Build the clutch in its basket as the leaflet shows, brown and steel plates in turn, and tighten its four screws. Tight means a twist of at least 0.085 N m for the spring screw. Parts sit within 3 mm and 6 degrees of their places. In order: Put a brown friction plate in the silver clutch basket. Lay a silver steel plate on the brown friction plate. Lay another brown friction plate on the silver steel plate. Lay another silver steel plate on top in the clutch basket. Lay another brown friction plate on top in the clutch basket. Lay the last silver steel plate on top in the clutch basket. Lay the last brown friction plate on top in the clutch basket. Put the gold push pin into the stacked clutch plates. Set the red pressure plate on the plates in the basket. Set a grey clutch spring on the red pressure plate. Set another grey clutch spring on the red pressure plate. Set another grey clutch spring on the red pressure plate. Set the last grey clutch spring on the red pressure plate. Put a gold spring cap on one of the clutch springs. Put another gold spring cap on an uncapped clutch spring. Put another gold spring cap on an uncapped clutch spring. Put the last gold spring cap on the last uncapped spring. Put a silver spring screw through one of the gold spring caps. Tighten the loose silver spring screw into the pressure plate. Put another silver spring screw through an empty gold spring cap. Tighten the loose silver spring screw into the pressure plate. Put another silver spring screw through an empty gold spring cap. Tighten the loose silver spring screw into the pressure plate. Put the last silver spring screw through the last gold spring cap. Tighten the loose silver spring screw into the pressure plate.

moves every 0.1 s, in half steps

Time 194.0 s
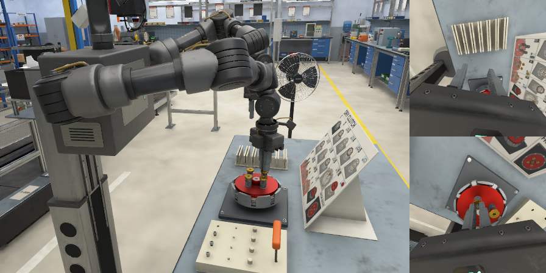C521 R547616468500600500540500408009e514526421 L552594532500600500583500444045e520505581

R500500500500638500500e500500500
R500500500500638500500e500500500
R500500500500640500500e500500500
R500500500500640500500e500500502
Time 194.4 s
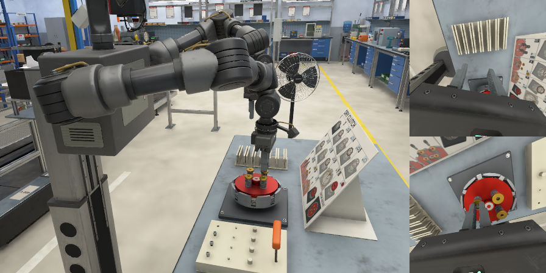C521 R547616468500600500453500412009e514526421 L552594532500600500583500444045e520505581

R500500500500640500500e500500500
R500500500500636500500e500500502
R500500500500638500500e500500502
R500500500500638502500e500502500
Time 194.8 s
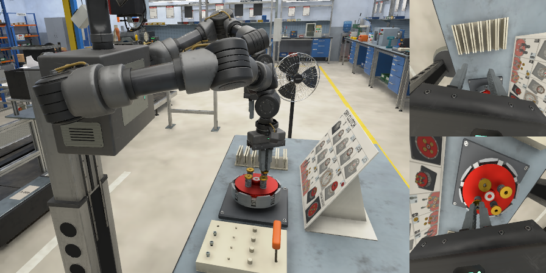C521 R547616468500600500402500482009e514526421 L552594532500600500583500444045e520505581

R500500500500638502500e500502502
R500500500500638502500e500502500
R500500500498638500500e500502500
R498500500500638500500e500498500
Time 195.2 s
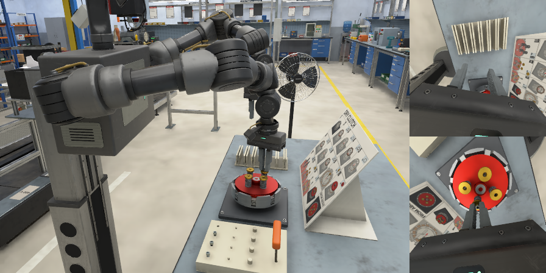C521 R547616468500600500424500565009e514526421 L552594532500600500583500444045e520505581

R498500500500638500500
R498500500500630500515
R498500500500590500508
hold
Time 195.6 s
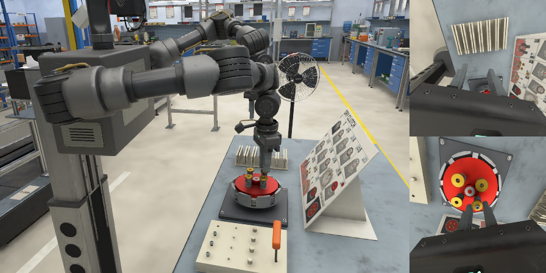C521 R547616468500600500486500599024e514529420 L552594532500600500583500444045e520505581

hold
hold
hold
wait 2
R500498498500450500500e496478506
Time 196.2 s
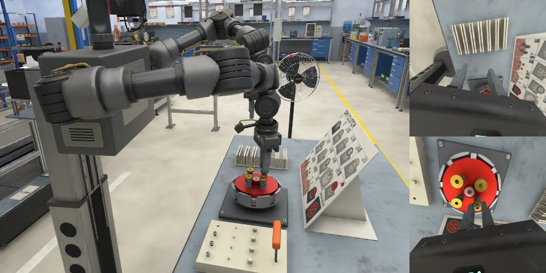C521 R547616468500600500487500599017e514529420 L552594532500600500583500444045e520505581

R500498500500402500500
R500498500500368500500
R498500500500364500500
R500500500500360500500e493466515
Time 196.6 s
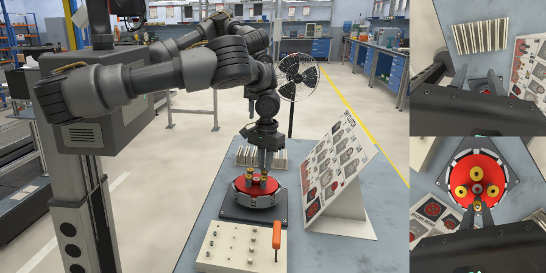C521 R547616468500600500424500566017e513524421 L552594532500600500583500444045e520505581

R500500500500362500500
R500498500500362500500
R498498498500362500500
R500498498500362500500e493478511
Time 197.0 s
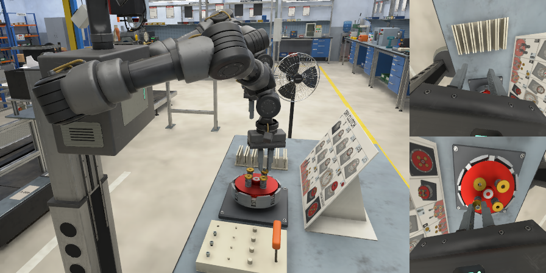C521 R547616468500600500402500482017e512518424 L552594532500600500583500444045e520505581

R500500500500362500500e496490504
R500500500500362500500e500500500
R500500500500362500500e502504498
R500500500500364500500e500500498
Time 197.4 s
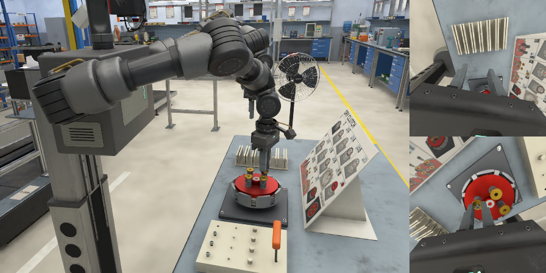C521 R547616468500600500453500412017e511517425 L552594532500600500583500444045e520505581

R500500500502364500500e500498500
R500500500502362500500e500498500
R500500500500362500500e500500498
R498500500500362500500e500502500
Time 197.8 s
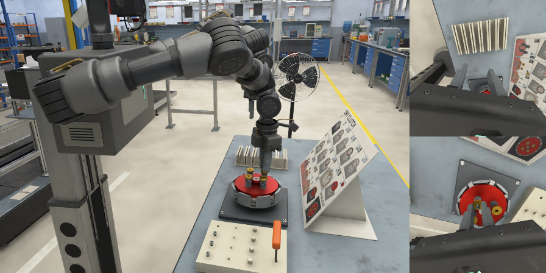C521 R547616468500600500539500408017e511517425 L552594532500600500583500444045e520505581

R498500500500360500500e500502500
R500498500500362500500e500500500
R500498498500364500500e500500498
R500500500500364500500e500500498
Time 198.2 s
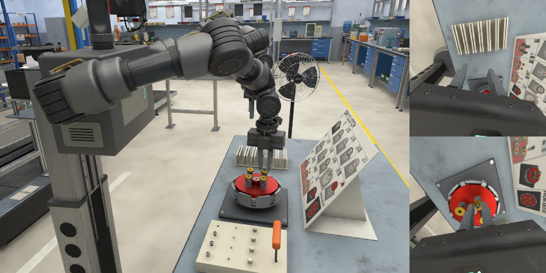C521 R547616468500600500596500473017e511517425 L552594532500600500583500444045e520505581

R500500500502362500500e500500500
R500500500502362500500e500498502
R500500498500370500483
R498500500500412500500
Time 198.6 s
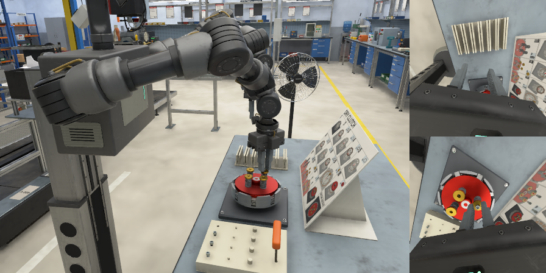C521 R547616468500600500582500557017e511516425 L552594532500600500583500444045e520505581

hold
R498498500
hold
hold
hold
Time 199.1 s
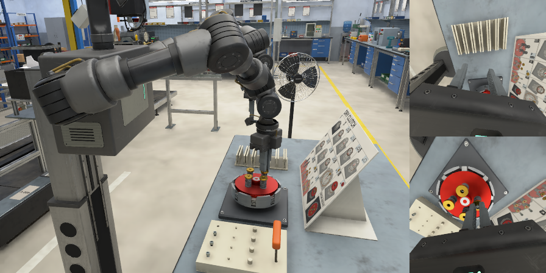C521 R547616468500600500571500571009e511515426 L552594532500600500583500444045e520505581

hold
R498498500500550500500
R498498500500600500500
R498498500500634500500
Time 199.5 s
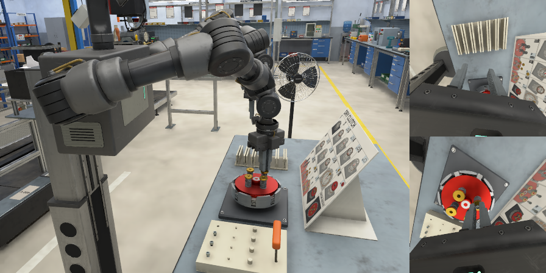C521 R547616468500600500592500538009e511517425 L552594532500600500583500444045e520505581

R498498500500636500500
R500498500500638500500
R500498500500636500500
R500498500500638500500
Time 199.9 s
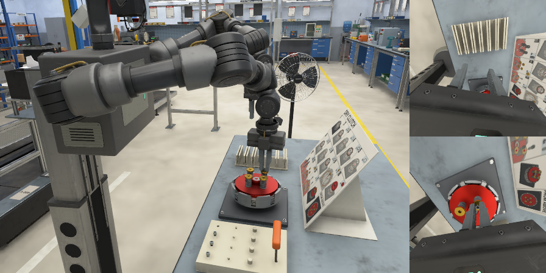C521 R547616468500600500588500452009e513523422 L552594532500600500583500444045e520505581

R500498500500636500500e503518492
R500500500500638500500e502508498
R500500500500638500500e500500500
R500500500500636500500e500498500
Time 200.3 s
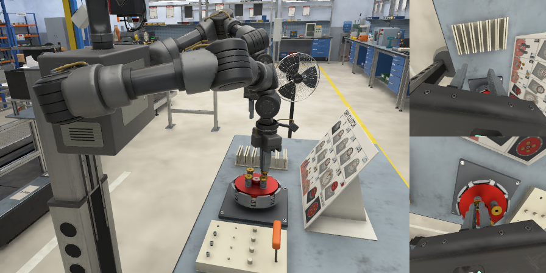C521 R547616468500600500518500402009e514526421 L551594532500600500583500444045e520505581

R500500500500638500500e500498500
R500500500498638500500e500502500
R500500500498638500500e500502500
R500500500498636500500e500502500
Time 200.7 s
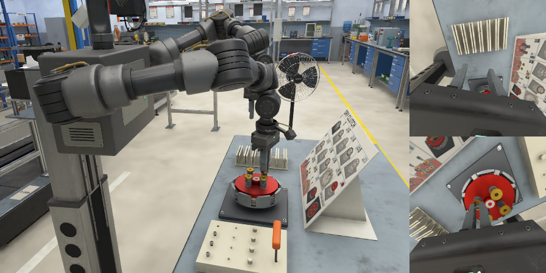C521 R547616468500600500434500424009e514526421 L552594532500600500583500444045e520505581

R500500500500636500500e500500500
R500500500500636500500e500500500
R500500500500638500500e498494502
R500500500500638500500
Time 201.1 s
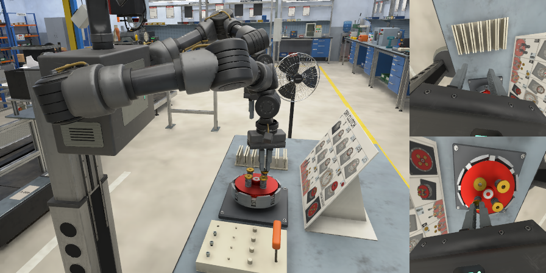C521 R547616468500600500400500503009e514526421 L552594532500600500583500444045e520505581

R500500498500636500500e500500500
R500500498500636500500e500498500
R498500498500638502500e500498502
R498500500500638502500e500500500
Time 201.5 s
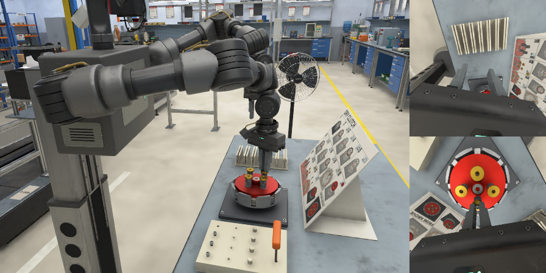C521 R547616468500600500440500580009e514526421 L552594532500600500583500444045e520505581

R498500500500630502514
R498500500500588500508
hold
R498500500500508500500
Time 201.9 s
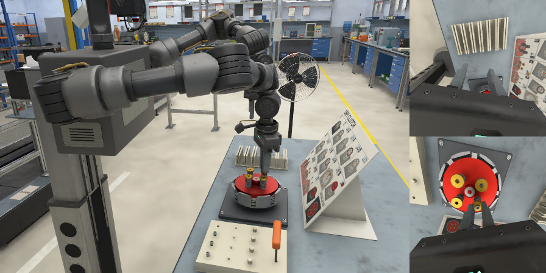C521 R547616468500600500485500599017e514528420 L552594532500600500583500444045e520505581

hold
hold
R500498500500450500500e496480506
R500498500500400500500
R500498500500366500500
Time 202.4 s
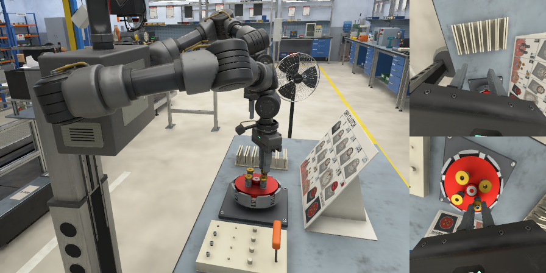C521 R547616468500600500458500591017e514525421 L552594532500600500583500444045e520505581

R500500500500362500500
R500498500500362500500e491462515
R500498498500362500500
R500498498502362500500
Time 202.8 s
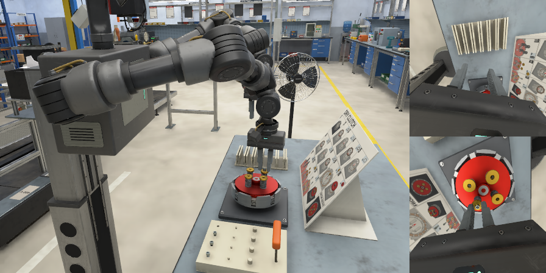C521 R547616468500600500403500525017e512519424 L552594532500600500583500444045e520505581

R498500500502362500500e494482506
R500500500500364500500e498496502
R500500500500362500500e500502500
R500500500500362500500e500502498
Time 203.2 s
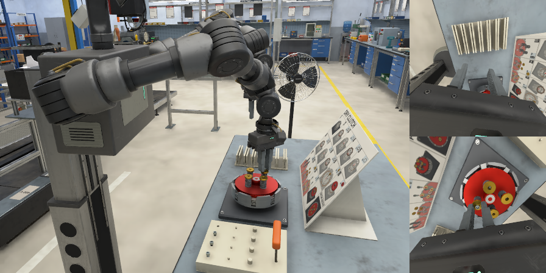C521 R547616468500600500420500440017e512517425 L552594532500600500583500444045e520505581

R500500500502360500500e500498500
R500500500500362500500e498496500
R500498500500362500500e500500500
R498500500500362500500e500502498
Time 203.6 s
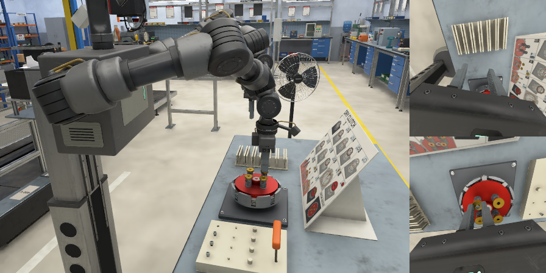C521 R547616468500600500497500400017e511517425 L552594532500600500583500444045e520505581

R500500500502362500500e502504496
R500500498502362500500e500498498
R500500500502362500500e500498500
R500498500500362500500e498496502
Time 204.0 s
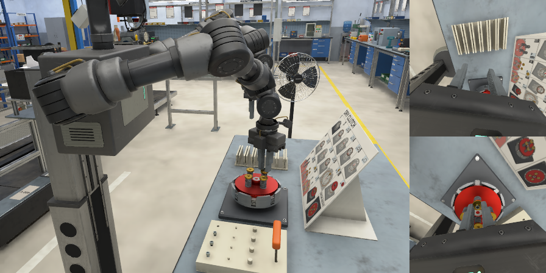C521 R547616468500600500576501435017e511517425 L552594532500600500583500444045e520505581

R498500500500362500500e500500500
R500500500500360500500e498496500
R500500500502362500500e500498498
R500500500500362500500e500502498
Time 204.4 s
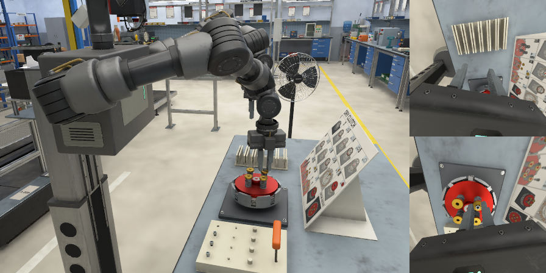C521 R547616468500600500598500519017e511516425 L552594532500600500583500444045e520505581

R500500498500372500483
R500500500500412500500
hold
hold
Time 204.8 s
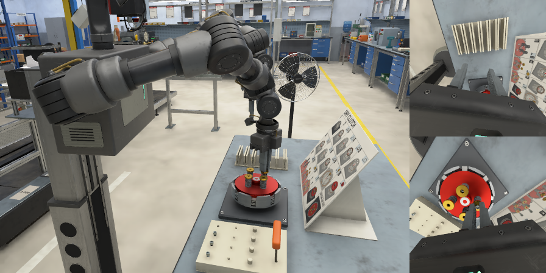C521 R547616468500600500570500572009e511515426 L552594532500600500583500444045e520505581

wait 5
R498498500
hold
R498496500
hold
hold
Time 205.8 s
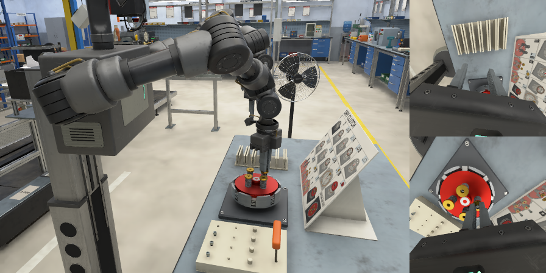C521 R547616468500600500570500572009e511515426 L552594532500600500583500444045e520505581

R498496500500550500500
R498496500500600500500
R498498500500634500500
R498498500500636500500
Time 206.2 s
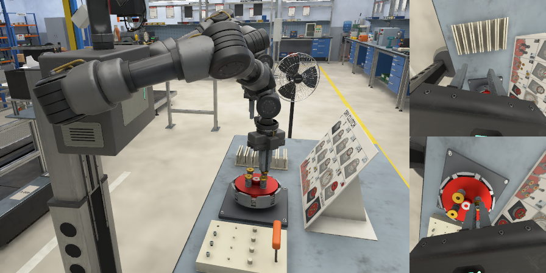C521 R547616468500600500596500529009e512519424 L552594532500600500583500444045e520505581

R498498500500636500500
R498498500500638500500
R498498500500638500500
R498498500500638500500e504516494
